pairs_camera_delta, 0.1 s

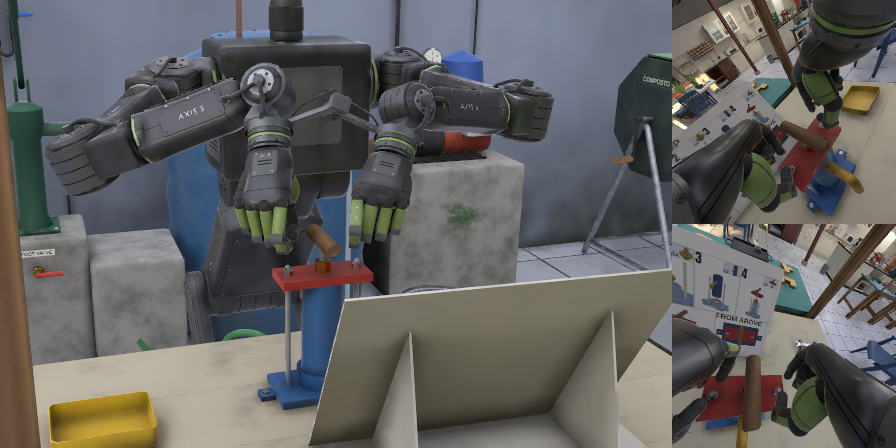R -62 34 1187, 18 92 35, -17 38 -91, 9, tips 17 29 106, 18 64 108, 6 43 74, -10 40 66, -21 39 60. L 29 34 1217, -21 95 24, 18 -20 96, 9, tips 17 -30 106, 18 -64 108, 6 -44 74, -10 -40 66, -21 -39 60. Base. Camera 612, 1 -95 -30

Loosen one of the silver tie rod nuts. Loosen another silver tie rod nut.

R: position x=-2 y=+13 z=+5 rotation rx=+0.0 ry=+0.0 rz=+0.0 grip=+1 thumb thumb_x=+0 thumb_y=+0 thumb_z=+0 index index_x=-1 index_y=+0 index_z=+0 middle middle_x=+0 middle_y=+0 middle_z=+0 ring ring_x=+0 ring_y=+0 ring_z=+0 little little_x=+0 little_y=+0 little_z=+0 | L: position x=+0 y=+15 z=+6 grip=+1 thumb thumb_x=+0 thumb_y=+0 thumb_z=+0 index index_x=+0 index_y=+0 index_z=+0 middle middle_x=+0 middle_y=+0 middle_z=-1 ring ring_x=+0 ring_y=-1 ring_z=+0 little little_x=+0 little_y=+0 little_z=+0 | base forward=+0 left=+0 turn_left=+0.0
